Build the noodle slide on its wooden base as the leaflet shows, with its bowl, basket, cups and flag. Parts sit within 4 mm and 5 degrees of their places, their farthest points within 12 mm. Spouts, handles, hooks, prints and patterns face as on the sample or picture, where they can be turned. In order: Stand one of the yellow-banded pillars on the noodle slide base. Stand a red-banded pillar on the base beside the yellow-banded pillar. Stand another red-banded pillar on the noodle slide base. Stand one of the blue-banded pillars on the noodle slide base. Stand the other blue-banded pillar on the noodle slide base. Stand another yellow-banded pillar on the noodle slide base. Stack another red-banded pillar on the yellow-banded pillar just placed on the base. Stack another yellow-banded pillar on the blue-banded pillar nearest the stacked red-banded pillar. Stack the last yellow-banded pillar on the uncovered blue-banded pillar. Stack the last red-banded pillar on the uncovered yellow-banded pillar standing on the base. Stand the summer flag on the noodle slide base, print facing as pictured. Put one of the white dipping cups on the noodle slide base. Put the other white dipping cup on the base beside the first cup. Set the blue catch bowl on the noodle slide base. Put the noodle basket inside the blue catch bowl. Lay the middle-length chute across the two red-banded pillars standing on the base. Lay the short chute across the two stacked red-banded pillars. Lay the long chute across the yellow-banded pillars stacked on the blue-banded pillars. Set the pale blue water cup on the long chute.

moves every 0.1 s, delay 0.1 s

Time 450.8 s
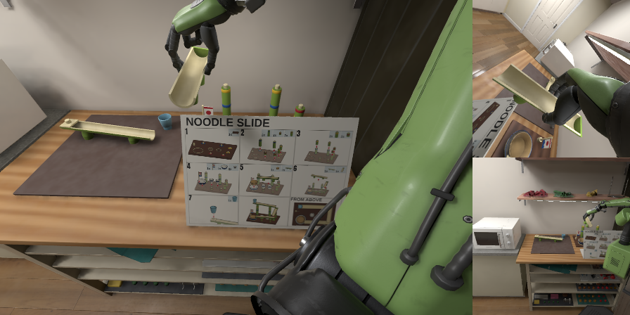C545 R474544363483596521402481508041t514519624i524575626m506575625r490543556e556489305 E460545

R502518532499513512500
R510521533497511512500
R519523534497506508500
R525524535498501502500
R530523533500495496500
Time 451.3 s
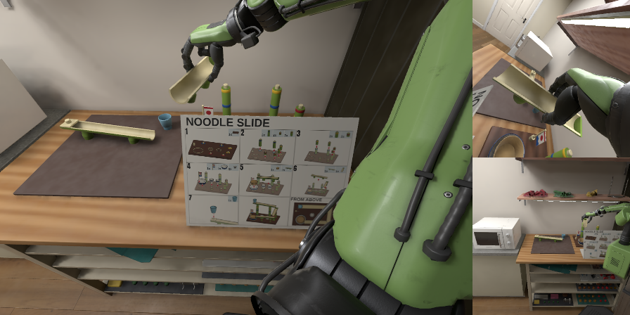C546 R477554379470593522410465527041t514519624i524575626m506575625r490543556e563500314 E460545

R532521529503490491500
R536518526504487489500
R539516524503487489500
R543514522503487489500
R545512519502487490500
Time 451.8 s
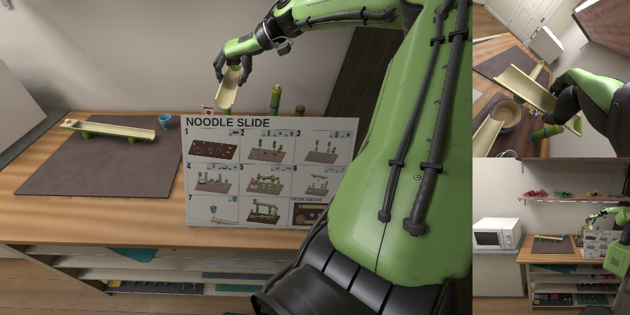C546 R499567397481596521402480506041t514519624i524575626m506575625r490543556e562513325 E460545

R546509516501488490500
R548506513501489490500
R549503510501490492500
R550502506500492493500
R551501504500496495500
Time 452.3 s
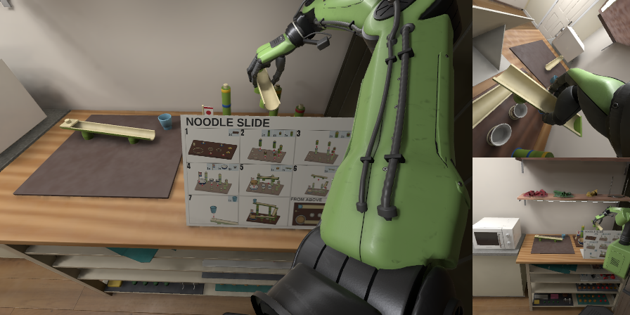C546 R523571404491597520401494486041t514519624i524575626m506575625r490543556e559520330 E460545

R550501503500500496500
R550504505501505496500
R547508507501509496500
R540514508501511497500
R531519507501511498500
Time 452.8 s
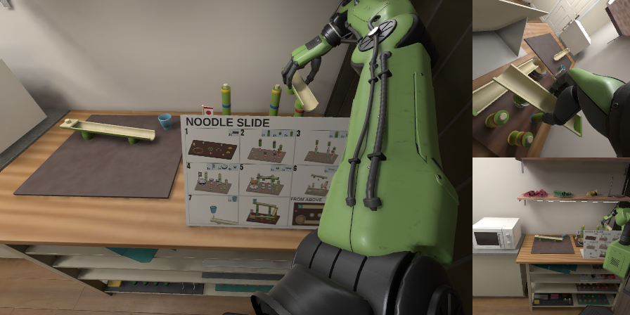C546 R553574407500598522400502491041t514519624i524575626m506575625r490543556e563532334 E460545

R518522505500507499500
R507521502500503499500
R501512501
R499503500
hold
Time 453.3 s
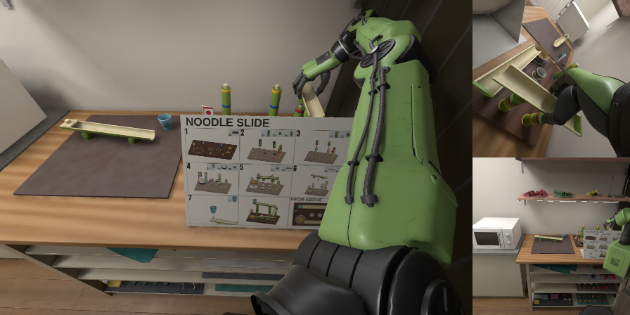C546 R560584409503598522400503500041t514519624i524575626m506575625r490543556e565536334 E460545

hold
hold
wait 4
R500501499500501501500
R501504499500502502500
R501506500500502502500
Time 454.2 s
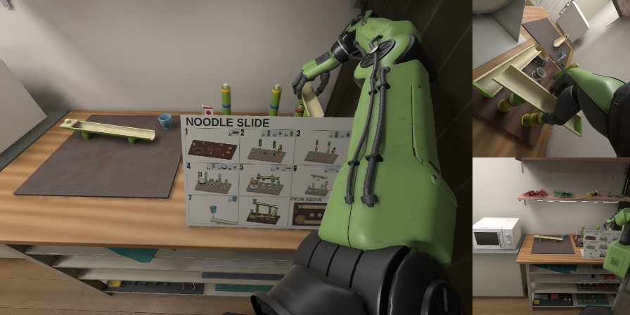C546 R560584409502598522400502501041t514519624i524575626m506575625r490543556e566536333 E460545

R500506500
R499506500
R499507499
R500507499
R500506500
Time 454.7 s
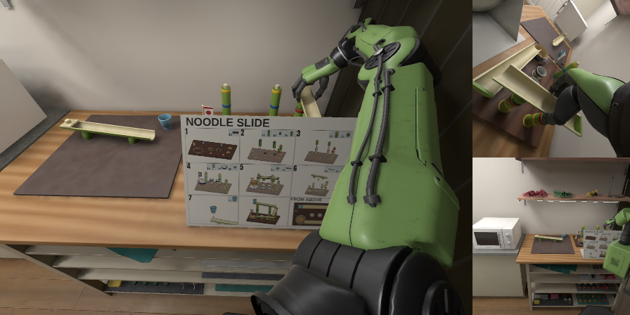C546 R560588409501598521400501502041t514519624i524575626m506575625r490543556e567537333 E460545

R500506500
R500506499t503519496i499491498
hold
R500501500
hold
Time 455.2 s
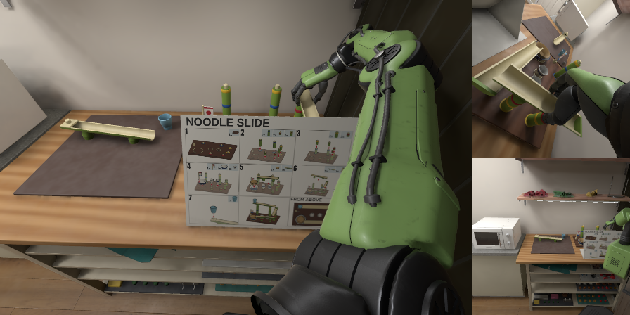C545 R560590409501598522400501502041t514519624i524574625m506575625r490543556e568538333 E460545

hold
R500500500t501510498i499496499m500495499
Rt499500500i500500501m500499500
Rt500499500i500501500m500501500
R500498500t500498500i500503500m500503500
R500492500t500497500i500504500m500504500
R499485500t501492500i500508500m500508500r500499502
R496478499500499500500t501491500i500507500m500507500r500499505
R491474498500498501500t501494500m500504500r500497506
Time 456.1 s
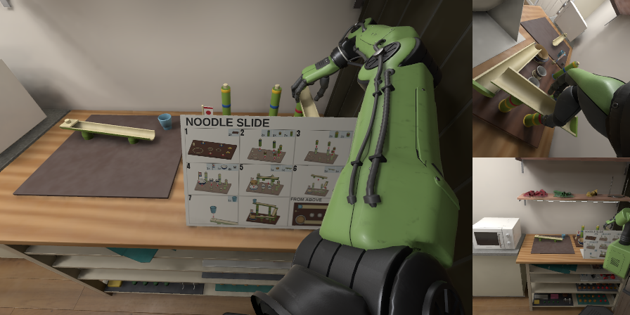C546 R560585409501598522400501502058t514511624i524583626m506583625r490542558e566536333 E460545

R480473496500495503500t501498500r500498506
R469474493500492505500r500499505
R460479490498491506500r500500504
R454485487498490505500
R452491485498491505500
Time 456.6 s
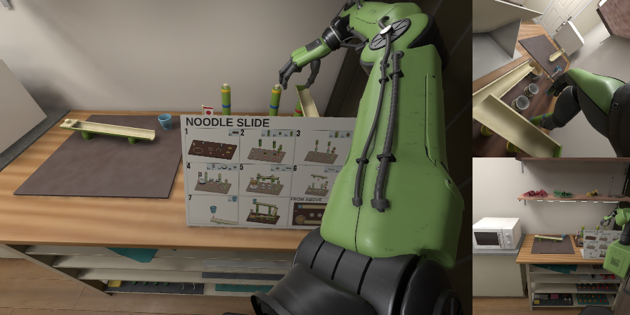C546 R545573406492598520401494490061t515508624i524585625m506584625r490540565e564529332 E460545

R452495483497493505500
R452498481497494505500
R453499480498496505500
R453499479499498504500
R453499477499500504500
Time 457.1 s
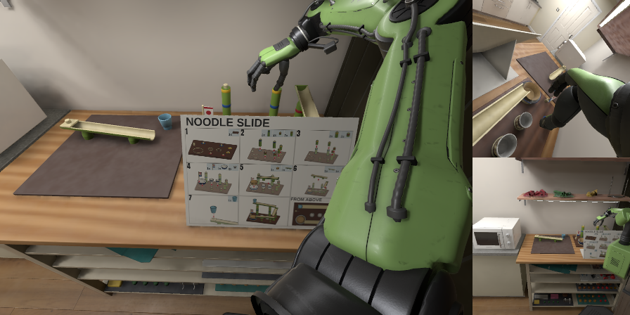C546 R515571394481597514404485479061t515508624i524585625m506584625r490540566e564518327 E460545

R453499476499503504500
R454499476499506504500
R456499476499509504500
R458499477499511504500
R462499478500512504500
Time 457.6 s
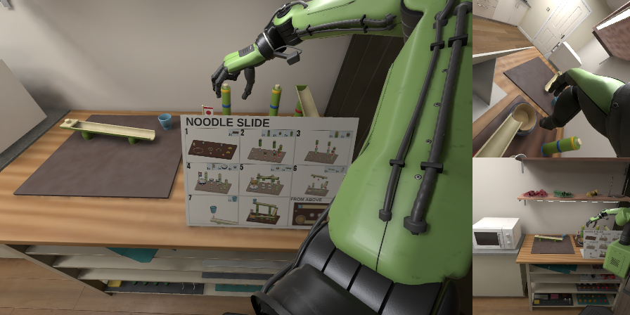C546 R491571381477596514403479491061t515508624i524585625m506584625r490540566e564511322 E460545

R466500480500513504500
R470500482500514504500
R474500484500514503500
R480500487500513503500
R485500490501510503500
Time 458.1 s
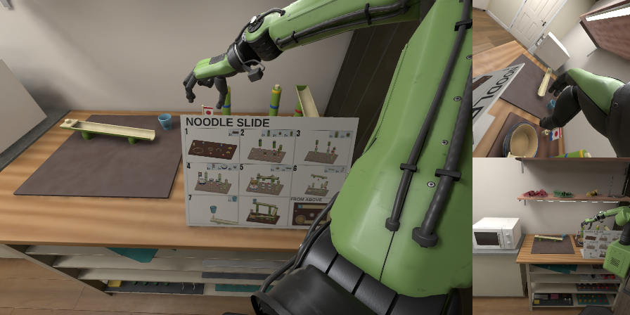C546 R475570372477595521405473516061t515508624i524585625m506584625r490540566e561503318 E460545

R493500495501505501500
hold
R500500500
hold
hold
R500495500e501496500
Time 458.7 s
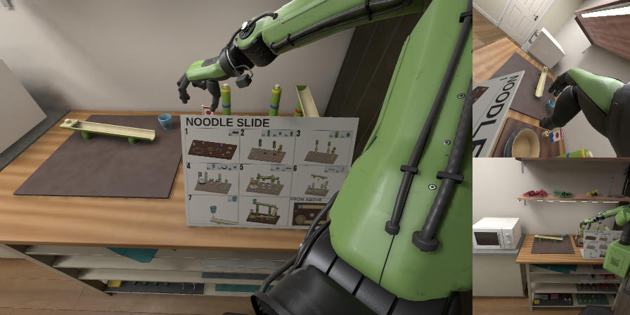C546 R473570370477595522406472520061t515508624i524585625m506584625r490540566e560501317 E460545

R500487500e501488500
R500480500e501481500
R500477499e501479500
R500478499e501479500
R500483500e501482501
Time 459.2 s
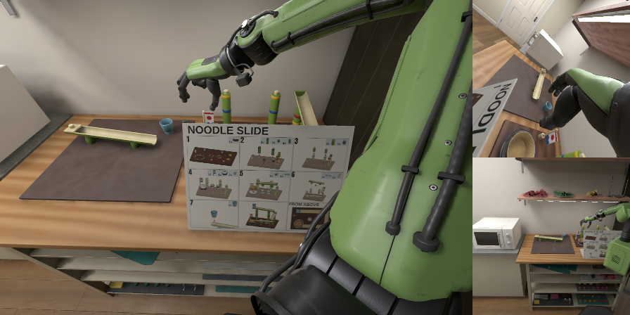C546 R473570370476595522406472519061t515508624i524585625m506584625r490540566e560501316 E460545

R500492500e500490502
hold
hold
hold
hold
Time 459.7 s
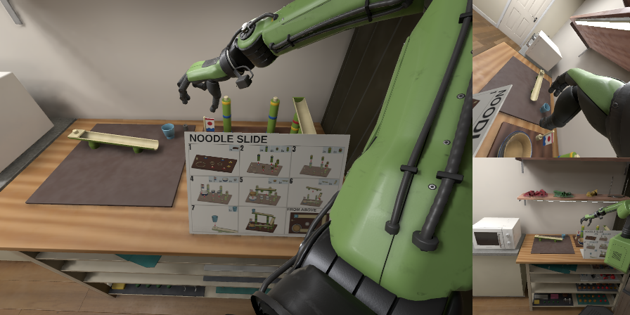C546 R473571370477595522406472519061t515508624i524585625m506584625r490540566e560501317 E460545

hold
B499500504
B498500513
B496500525
R499500499 B494500536
B493500547
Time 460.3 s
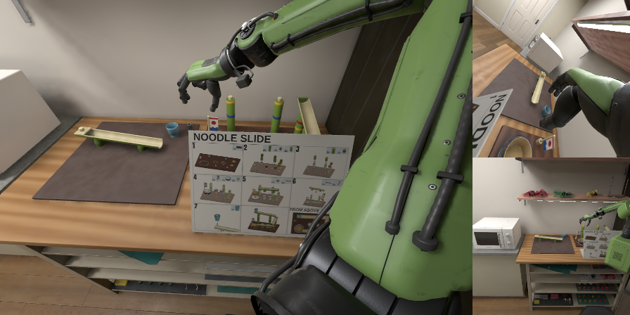C546 R473571370477595522406472519061t515508624i524585625m506584625r490540566e559501317 E460545

B492500556
B490499564
B489499570
R500499498 B488499576
B487499580
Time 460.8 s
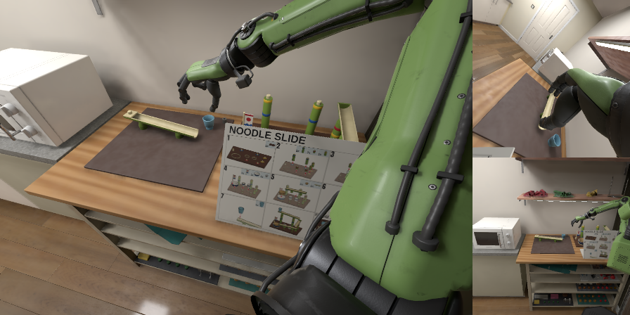C546 R473571370477595522406472519061t515508624i524585625m506584625r490540566e560501317 E460545

B487499583
B487499584
B487499583
B487499580
B487499576
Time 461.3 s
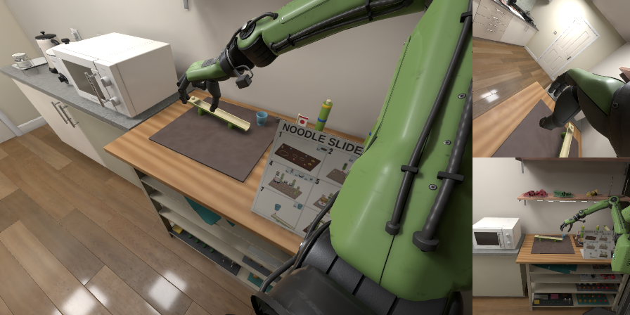C546 R473571370477595522406472519061t515508624i524585625m506584625r490540566e558501317 E460545

B488499570
B490499563
B491499554
R500500501 B493500544
B494500534
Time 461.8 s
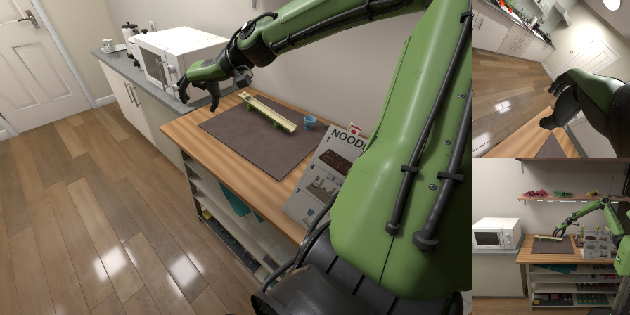C546 R473571370477595522406472519061t515508624i524585625m506584625r490540566e559501317 E460545

B496500523
B498500511
R501500501 B502500503
B510500502
B521500506
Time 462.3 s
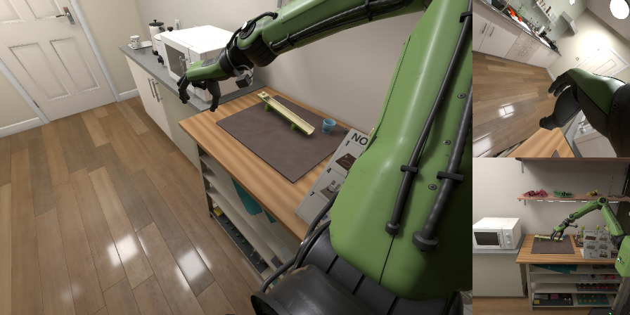C545 R473570370477595522406472519061t515508624i524585625m506584625r490540566e559501318 E460545

B532500509
B542500512
B550500516
B556500520
R499501500 B560501524
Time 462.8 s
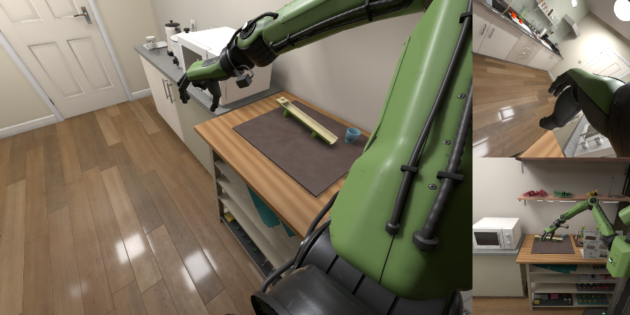C545 R473570370476595522406472519061t515508624i524585625m506584625r490540566e560501317 E460545

B564501528
B566501528
R499500500 B566501527
B564501527
B560501526
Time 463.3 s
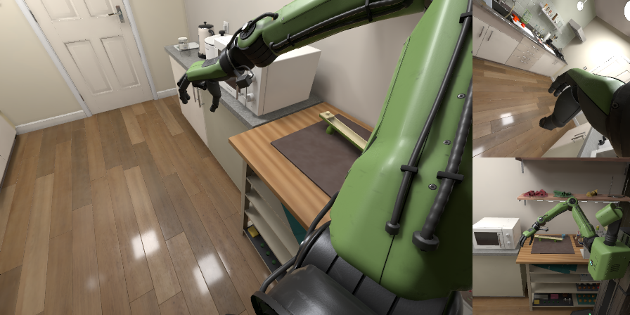C546 R473571370477595522406472519061t515508624i524585625m506584625r490540566e560501316 E460545

B555501524
B548501521
B540501517
B530500512
B520500507
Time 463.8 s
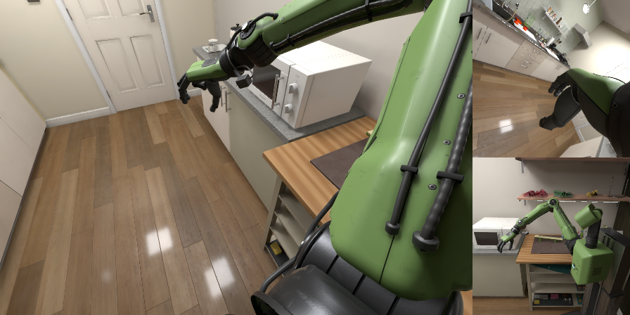C546 R473571370477595522406472520061t515508624i524585625m506584625r490540566e561501316 E460545

B510500505
B503500500
B502500492
B505500481
B509500471
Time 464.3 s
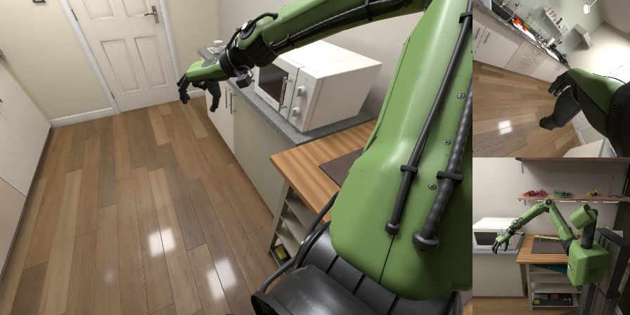C545 R473570370477595522406472519061t515508624i524585625m506584625r490540566e561501317 E460545

R500501502 B512500462
B514499454
B516499446
B518499440
R500500500 B520499434
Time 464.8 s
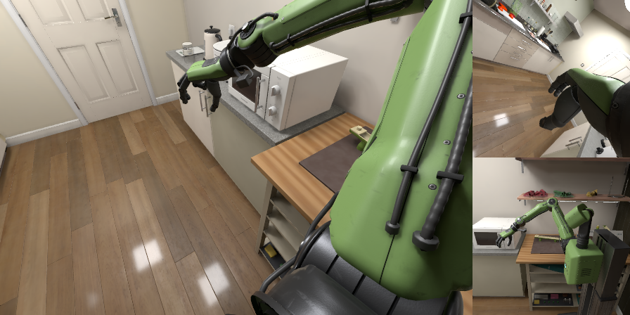C546 R473571370477595522406472519061t515508624i524585625m506584625r490540566e560502317 E460545

B522499428
R500500501 B523498424
B524498420
B524498420
B524498419
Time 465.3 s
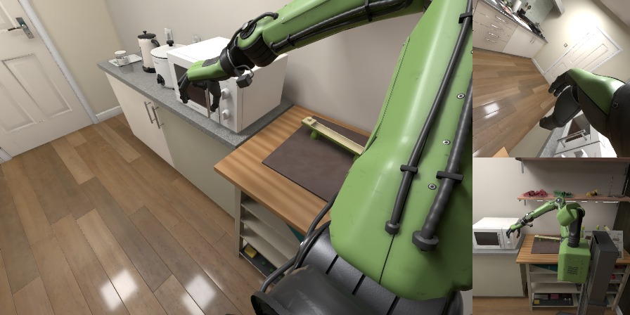C546 R473571371477595522406472519061t515508624i524585625m506584625r490540566e560502317 E460545

B524498419
B524498421
B523498424
B522498428
B521498433
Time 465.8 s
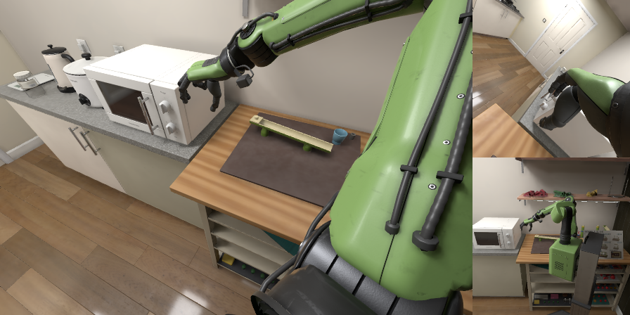C546 R473571371477595522406472519061t515508624i524585625m506584625r490540566e560502317 E460545

B519498439
B517499446
B514499453
B512499460
B510499468
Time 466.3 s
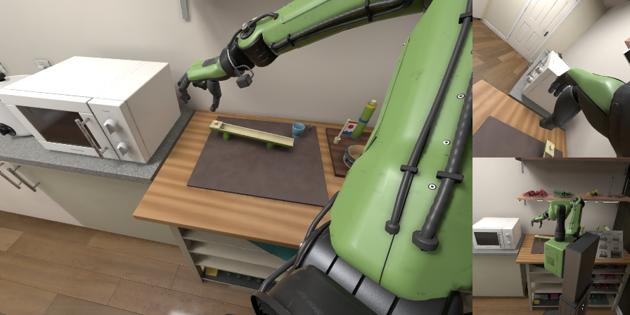C546 R473571370477595522406472519061t515508624i524585625m506584625r490540566e560502317 E460545

B507499477
R499500499 B504499486
hold
hold
hold
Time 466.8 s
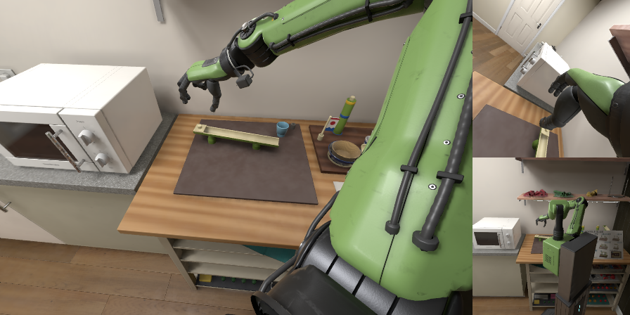C546 R473571370477595522406472519061t515508624i524585625m506584625r490540566e560502317 E460545

hold
R500502501
R503512505501502502500
R507524509503505505500
R512532514505508507500
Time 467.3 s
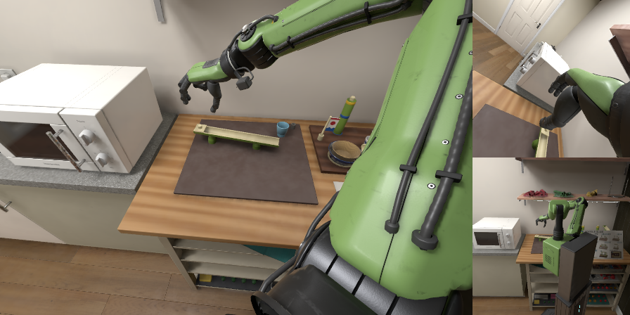C545 R474574372475594524407470521061t515508624i524585625m506584625r490540566e564507320 E460545

R516534516506511508500
R518529515507513509500
R518522513507514509500
R518516512507514508500
R518513511506514508500
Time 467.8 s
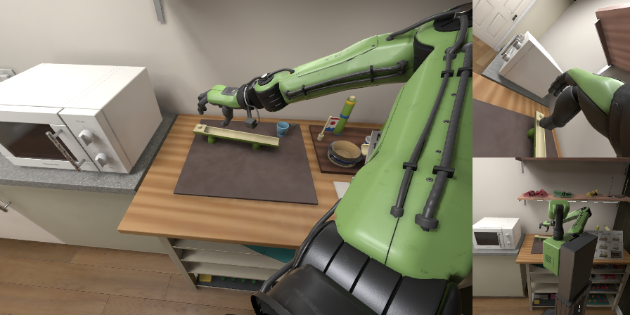C546 R482588380468586539418454535061t515508624i524585625m506584625r490540566e576527324 E460545

R517510511505515508500
R517508511504515508500
R516505510504515508500
R515504510503516508500
R515504511502516508500
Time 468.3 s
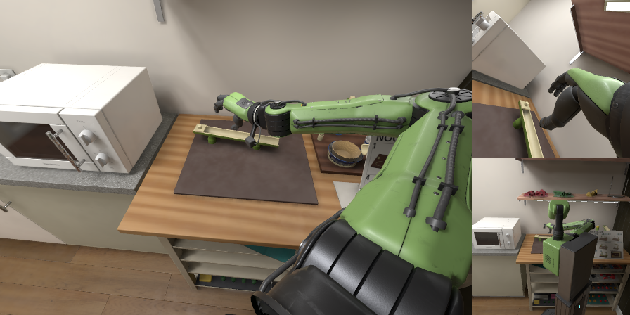C546 R492593387469576557442437552061t515508624i524585625m506584625r490540566e589560320 E460545

R513503512502516508500
R512504512501516507500
R511506511499516507500
R510508511497516506500
R508509511495516505500
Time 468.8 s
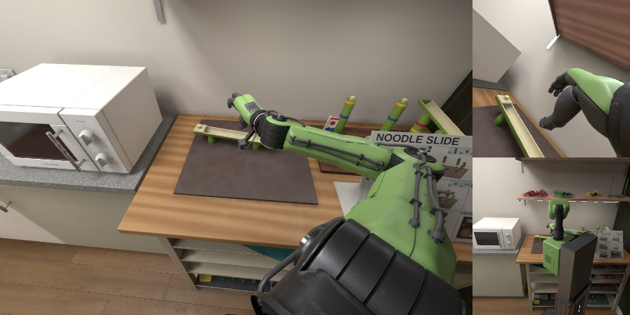C546 R499596394476572565466431564061t515508624i524585625m506584625r490540566e587583316 E460545

R506511511493516505500
R504511510492516504500
R502511510490515502500
R502511510489513501500
R501511509488512501500
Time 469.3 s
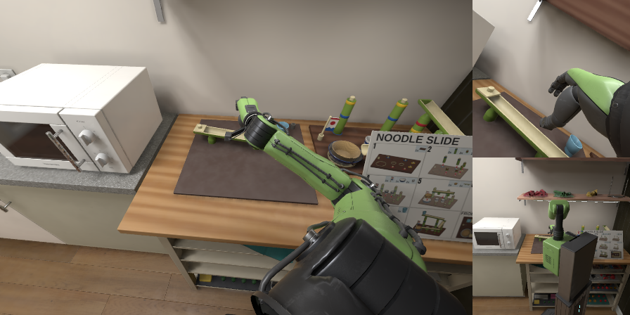C546 R502603400491581558495442581061t515508624i524585625m506584625r490540566e565609316 E460545

R500511509486511500500
R498510509485510499500
R496510509485509499500
R495510509484507499500
R494510510484506499500
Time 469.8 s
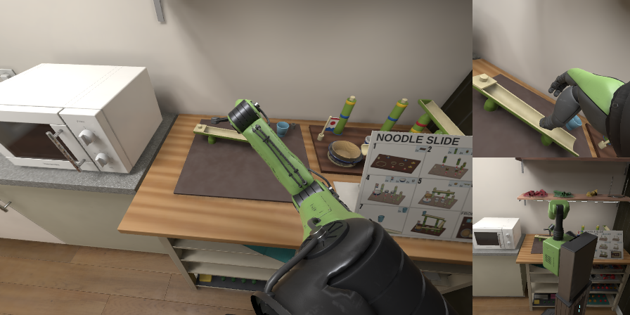C546 R502610404500594534512466593061t515508624i524585625m506584625r490540566e543612322 E460545

R491509511483505500500
R488509511483503500500
R486510512486501501500
R486513513490501502500
R490516509494500502500
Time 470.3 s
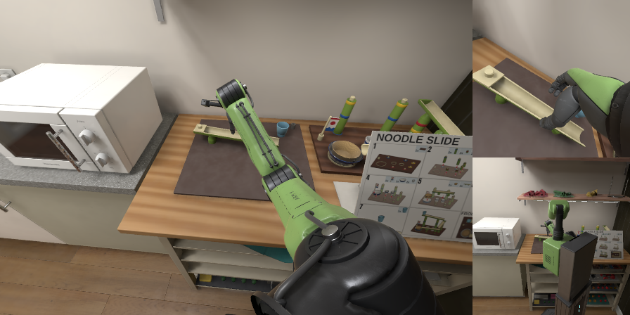C546 R495616409501600505518495598061t515508624i524585625m506584625r490540566e526605329 E460545

R494518505497500501500
R498512502
R500504501500500500500
hold
hold
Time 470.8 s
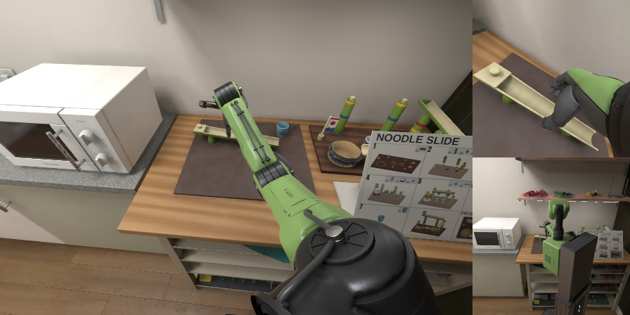C546 R493622411500600500518500598061t515508624i524585625m506584625r490540566e524605329 E460545

hold
hold
R500500500
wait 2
R500508501
R500515502
R499516501
R499512500
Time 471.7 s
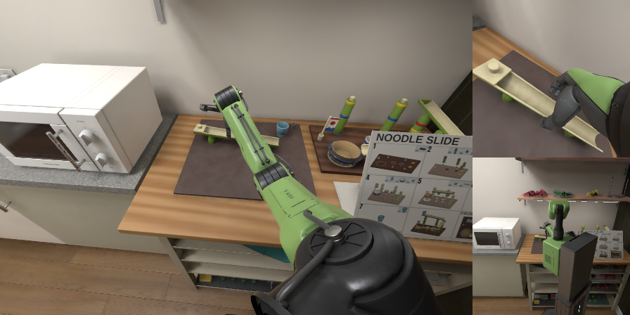C546 R493627411500600500518500598061t515508624i524585625m506584625r490540566e524606328 E460545

R499506499500500500500
R500502499
R500500500
hold
Rt500504500i500496500m500496500
Rt500512500i500488500m500488500
